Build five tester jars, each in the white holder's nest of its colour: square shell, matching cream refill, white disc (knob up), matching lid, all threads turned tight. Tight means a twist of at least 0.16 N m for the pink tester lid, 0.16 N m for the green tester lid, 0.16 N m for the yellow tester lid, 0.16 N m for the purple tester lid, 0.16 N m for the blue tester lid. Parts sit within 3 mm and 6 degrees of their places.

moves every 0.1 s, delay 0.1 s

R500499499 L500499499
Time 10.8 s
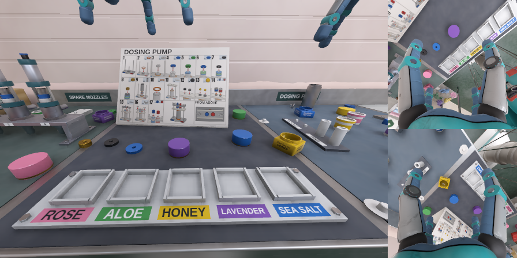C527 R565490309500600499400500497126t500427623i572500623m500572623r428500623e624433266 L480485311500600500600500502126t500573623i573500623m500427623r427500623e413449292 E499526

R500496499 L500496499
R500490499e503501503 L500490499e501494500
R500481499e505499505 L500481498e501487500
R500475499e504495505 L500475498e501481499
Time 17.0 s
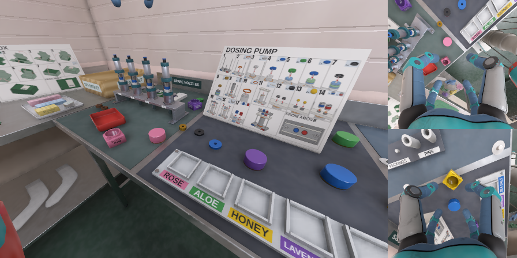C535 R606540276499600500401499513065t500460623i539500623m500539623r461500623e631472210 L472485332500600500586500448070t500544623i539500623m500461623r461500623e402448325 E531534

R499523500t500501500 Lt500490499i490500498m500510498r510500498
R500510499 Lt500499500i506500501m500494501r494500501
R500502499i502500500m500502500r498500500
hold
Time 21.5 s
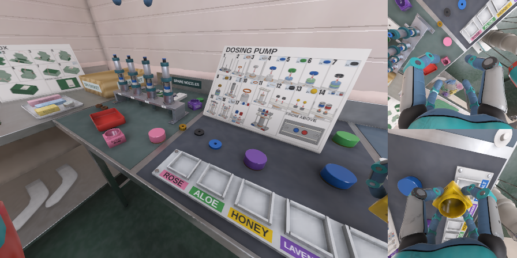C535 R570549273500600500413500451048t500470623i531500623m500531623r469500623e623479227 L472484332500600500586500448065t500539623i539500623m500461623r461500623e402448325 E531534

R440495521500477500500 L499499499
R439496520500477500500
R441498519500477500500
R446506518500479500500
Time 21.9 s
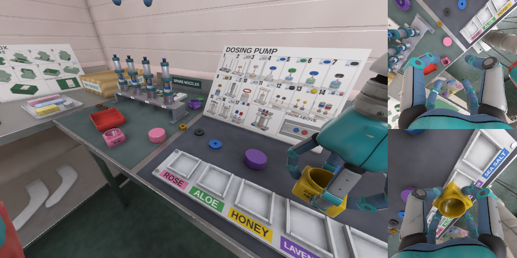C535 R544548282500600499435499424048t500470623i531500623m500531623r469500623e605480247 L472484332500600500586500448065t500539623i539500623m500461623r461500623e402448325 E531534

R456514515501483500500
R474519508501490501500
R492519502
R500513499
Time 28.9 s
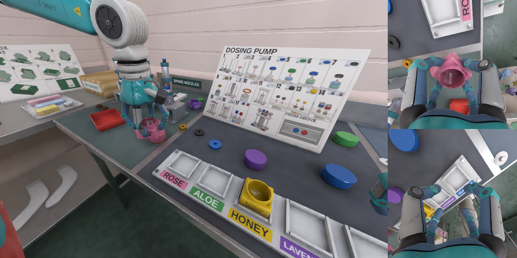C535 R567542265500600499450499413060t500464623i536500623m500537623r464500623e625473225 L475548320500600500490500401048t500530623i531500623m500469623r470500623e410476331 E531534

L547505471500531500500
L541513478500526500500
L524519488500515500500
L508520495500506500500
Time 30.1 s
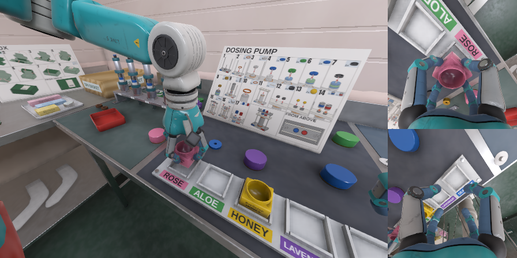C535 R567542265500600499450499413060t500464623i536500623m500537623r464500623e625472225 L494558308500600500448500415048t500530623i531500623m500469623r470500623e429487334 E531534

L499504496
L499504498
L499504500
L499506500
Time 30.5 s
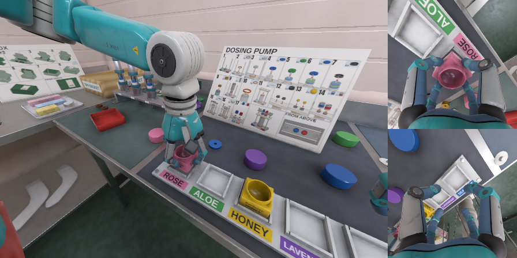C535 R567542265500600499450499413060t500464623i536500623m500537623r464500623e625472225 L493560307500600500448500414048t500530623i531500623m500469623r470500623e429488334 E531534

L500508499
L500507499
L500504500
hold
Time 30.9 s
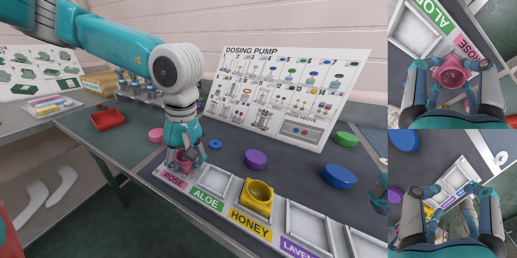C535 R567542265500600499450499413060t500464623i536500623m500537623r464500623e625472225 L494564307500600500448500415048t500530623i531500623m500469623r469500623e430490333 E531534

L500499499
hold
hold
R500491499 L499499499500499500500t500494499i492500498m500509498r508500498
R500484499 Lt500501500i499500500m500501500r501500500
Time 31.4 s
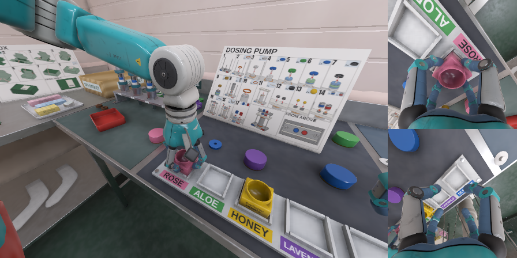C535 R567541265500600499450499413060t500464623i536500623m500537623r464500623e625472225 L493564307500600500449500414048t500530623i531500623m500469623r469500623e430490333 E531534

R500487499 L500499499500499500500t500501500i501500500m500499500r499500500
L500498499500498500500t500503500i503500500m500498500r498500500
L500494499500500500500t500503500i504500500m500497500r497500500
L499488500500502500500t500503500m500497500r497500500
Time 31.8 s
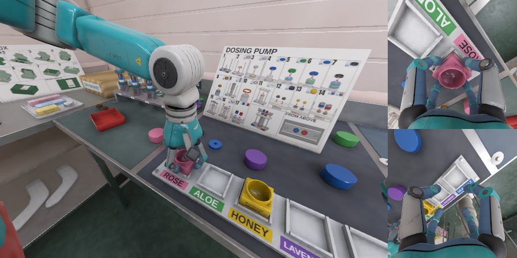C535 R567538265500600499450499413060t500464623i536500623m500537623r464500623e625470224 L494563307500600500450500414054t500534623i534500623m500466623r466500623e430490333 E531534

L497476501t500503500
L495466502
L492462504i501500500m500499500r499500500
L488463506r499500500
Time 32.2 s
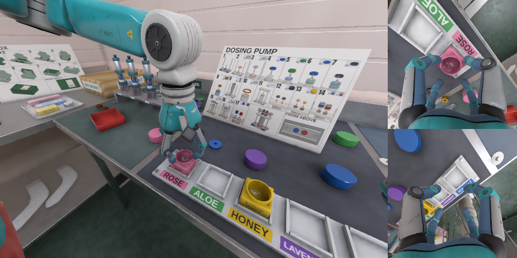C535 R567538265500600499450499413060t500464623i536500623m500537623r464500623e625470224 L492553308500600500448500414059t500536623i536500623m500464623r464500623e428485334 E531534

L486463508
L487466507
L491478504
hold
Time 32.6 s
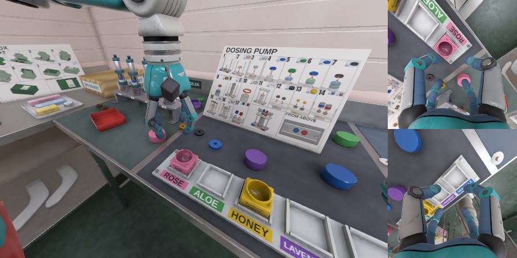C535 R567538265500600499450499413060t500464623i536500623m500537623r464500623e625470224 L487539311500600500448500414060t500536623i536500623m500464623r464500623e421474334 E531534

hold
L500499499
hold
B499500503
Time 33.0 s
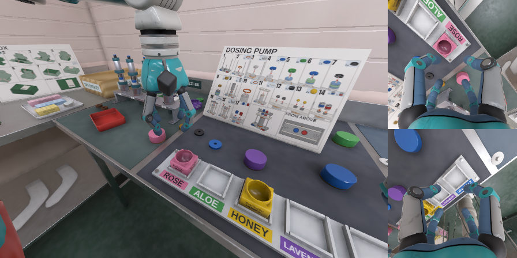C535 R567538265500600499450499413060t500464623i536500623m500537623r464500623e625470224 L487538311500600500448500414060t500536623i536500623m500464623r464500623e420473334 E531534

B498500508
B497500515
B495500522
R498499499 B493501528
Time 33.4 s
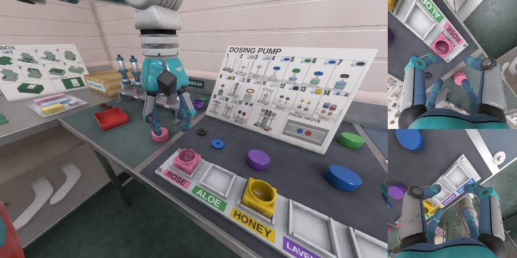C535 R567538265500600499450499413060t500464623i536500623m500537623r464500623e625470224 L486538311500600500448500414060t500536623i536500623m500464623r464500623e419473334 E531534

B492502534
B491503540
L499499500 B489504546
B488505553
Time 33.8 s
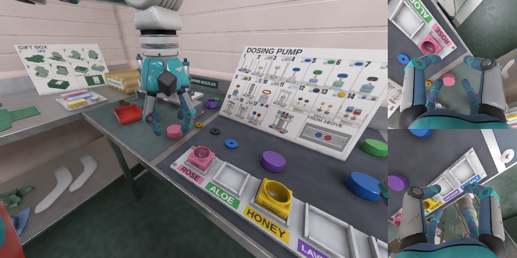C535 R567538265500600499450499413060t500464623i536500623m500537623r464500623e625470225 L486538311500600500448500414060t500536623i536500623m500464623r464500623e419473334 E531534

R499498500 B487506561
B485507568
B484508576
L499499500 B484509586
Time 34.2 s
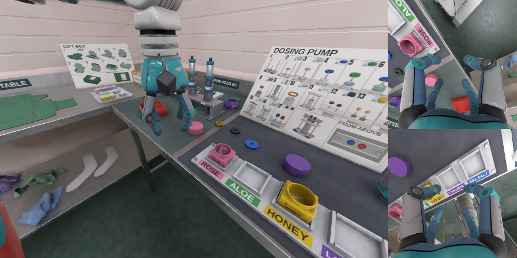C535 R567538265500600499450499413060t500464623i536500623m500537623r464500623e625470225 L486538311500600500448500414060t500536623i536500623m500464623r464500623e419473334 E531534

B484511592
B483512597
R500499500 B482513604
B483515606
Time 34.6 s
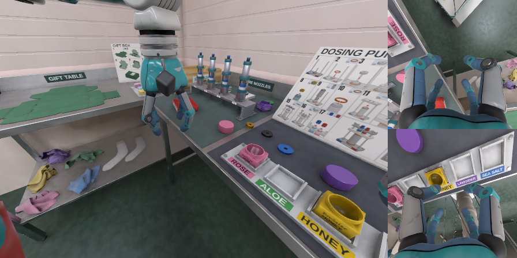C535 R567538265500600499450499413060t500464623i536500623m500537623r464500623e625470225 L486538311500600500448500414060t500536623i536500623m500464623r464500623e419473334 E531534

L499499500 B483517609
R500499501 B483518612
R499499500 B482520614
B482522613
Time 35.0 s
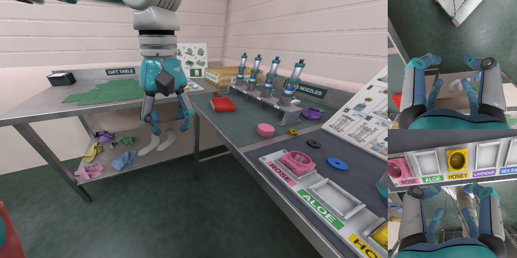C535 R566538265500600499450500413060t500464623i536500623m500537623r464500623e625470225 L486538311500600500448500414060t500536623i536500623m500464623r464500623e419473334 E531534

B481524615
B481526614
B481528614
B481530614
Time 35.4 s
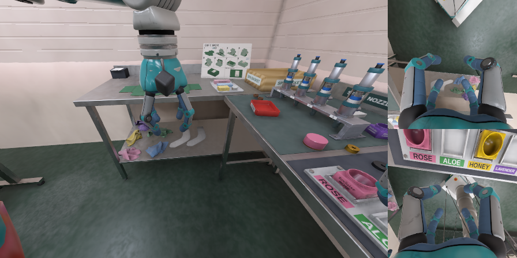C535 R566538265500600499450500413060t500464623i536500623m500537623r464500623e625470225 L486538311500600500448500414060t500536623i536500623m500464623r464500623e419473334 E531534

B480532615
B480534612
B480537608
B481539607
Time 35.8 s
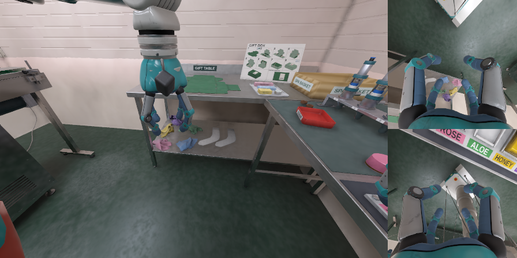C535 R566538265500600499450499413060t500464623i536500623m500537623r464500623e625470225 L486538311500600500448500414060t500536623i536500623m500464623r464500623e419473334 E531534

R500499500 B481541605
B481543603
B482545598
B482547594
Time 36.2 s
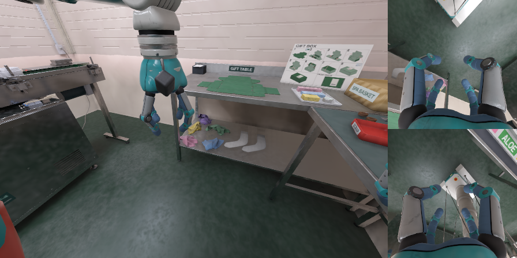C535 R566538266500600499450500413060t500464623i536500623m500537623r464500623e625470226 L486538311500600500448500414060t500536623i536500623m500464623r464500623e419473334 E531534

B483549590
B483551585
B484553580
L500499500 B485555576
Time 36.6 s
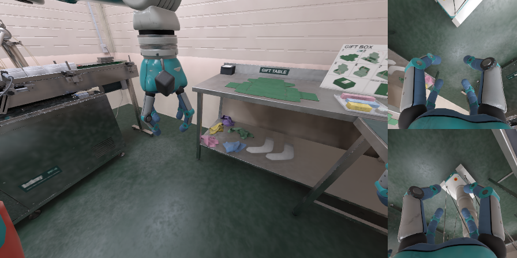C535 R566538266500600499450499413060t500464623i536500623m500537623r464500623e625470225 L486538311500600500448500414060t500536623i536500623m500464623r464500623e419473334 E531534

B487556571
B489558565
B491559559
R500499499 B493560553
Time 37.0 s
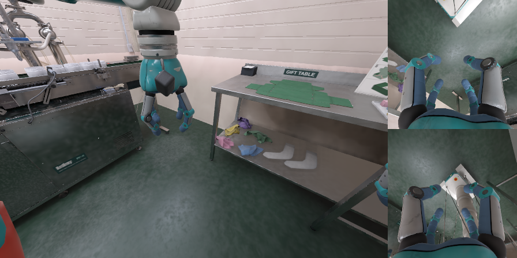C535 R566538266500600499450499413060t500464623i536500623m500537623r464500623e624470225 L486538311500600500448500414060t500536623i536500623m500464623r464500623e419473334 E531534

B496561547
L500498499 B500562541
B503563535
B504564511
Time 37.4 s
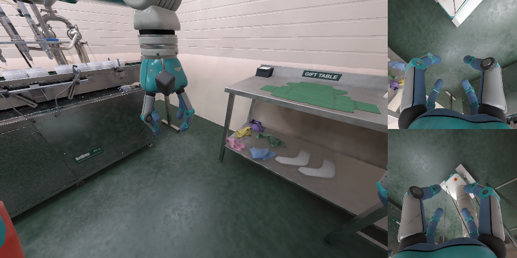C535 R566538265500600500450500413060t500464623i536500623m500537623r464500623e625470226 L486538312500600500448500414060t500536623i536500623m500464623r464500623e419473335 E531534

R501499501 L501500501 B499565479
B489565476
B478560502
B471558497
